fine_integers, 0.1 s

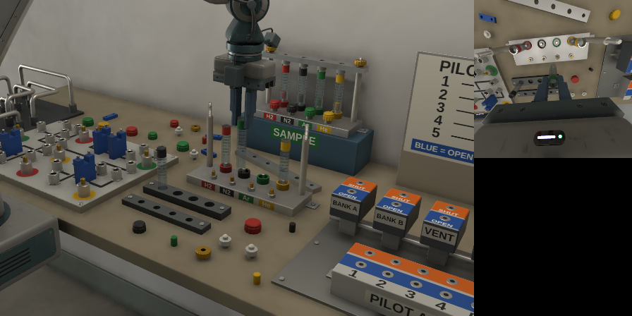R 462 -333 1024, -1 0 -100, 0 -100 0, 18. Base. Camera -357 -849 1369, 77 49 -40, 55 -83 3
46166,-33325,102426,-31415,20,91,1799,0,0,0

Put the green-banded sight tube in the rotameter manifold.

50795,-34660,101964,-31430,13,4,1111,5,0,2
